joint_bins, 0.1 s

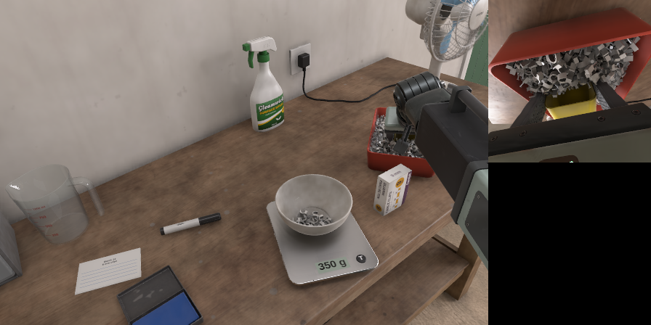R joints 79 139 -19 -56 27, 132 -798 928, -17 -60 -79, 98 -19 -6, 74. Torso joints 629. Camera 340 -5 1462, 21 -77 -60, -98 -19 -11

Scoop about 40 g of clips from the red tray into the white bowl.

123 142 112 111 132 128 128
